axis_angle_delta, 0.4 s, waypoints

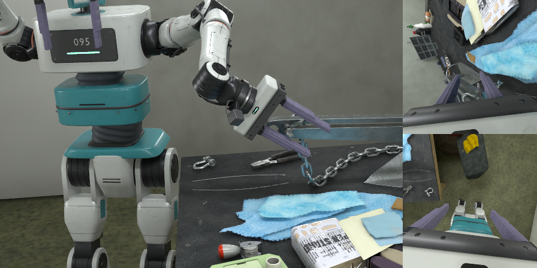R 302 40 354, 0 0 -100, 0 -100 0, 128. L 533 655 174, -20 79 -57, -3 -59 -81, 61. Camera 1726 665 626, -92 -20 -34, -18 98 -7

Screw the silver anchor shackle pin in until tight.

right position: 0.0 0.0 0.0
left position: 0.3 -0.8 1.3; rotation: 0.52 -0.49 -0.70 0.4
